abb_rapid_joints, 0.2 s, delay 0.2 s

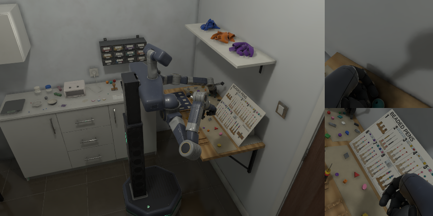R joints 83 84 -44 130 105 -94 19, 321 -231 1123, 0 0 -100, 87 50 0, 12, tips 18 28 106, 17 66 108, 6 43 74, -10 40 66, -21 39 60. L joints 30 70 -79 40 34 -60 86, 720 365 858, 21 -12 -97, -50 -86 0, 16, tips 17 -25 106, 17 -69 108, 7 -43 74, -10 -40 66, -21 -39 60. Torso joints 578. Base. Camera -297 -1358 2062, 23 79 -57, 96 -28 0
T_ROB_R: MoveAbsJ [83.4,83.9,-43.7,130.0,104.7,-93.6,18.9], vmax, fine, tool0;
T_ROB_R: g_MoveTo 12.3;
T_ROB_R: Set_thumb [17.8,27.5,106.4];
T_ROB_R: Set_index [17.3,66.5,107.5];
T_ROB_R: Set_middle [6.1,43.1,73.6];
T_ROB_R: Set_ring [-9.7,39.8,65.9];
T_ROB_R: Set_little [-21.0,38.7,59.8];
T_ROB_L: MoveAbsJ [30.0,70.3,-79.5,39.8,34.2,-59.6,86.3], vmax, fine, tool0;
T_ROB_L: g_MoveTo 16.5;
T_ROB_L: Set_thumb [17.3,-24.9,106.1];
T_ROB_L: Set_index [17.5,-69.3,108.0];
T_ROB_L: Set_middle [6.5,-43.5,74.5];
T_ROB_L: Set_ring [-10.0,-39.9,66.3];
T_ROB_L: Set_little [-21.0,-39.4,59.7];
Set_torso [578.0];
Set_base [0.0,0.0,0.0];

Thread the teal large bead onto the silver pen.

T_ROB_R: MoveAbsJ [83.4,84.0,-43.7,129.9,104.7,-93.6,18.9], vmax, fine, tool0;
T_ROB_R: g_MoveTo 12.2;
T_ROB_R: Set_index [17.3,66.0,107.3];
T_ROB_R: Set_middle [6.1,43.5,73.1];
T_ROB_R: Set_ring [-9.8,39.8,65.8];
T_ROB_R: Set_little [-20.8,38.6,59.9];
T_ROB_L: MoveAbsJ [29.9,70.2,-79.5,39.7,34.2,-59.5,86.4], vmax, fine, tool0;
T_ROB_L: g_MoveTo 7.9;
T_ROB_L: Set_thumb [17.3,-29.9,106.2];
T_ROB_L: Set_index [17.5,-60.8,108.0];
T_ROB_L: Set_middle [6.5,-43.6,73.8];
T_ROB_L: Set_ring [-10.1,-39.9,66.2];
T_ROB_L: Set_little [-20.7,-39.4,59.9];
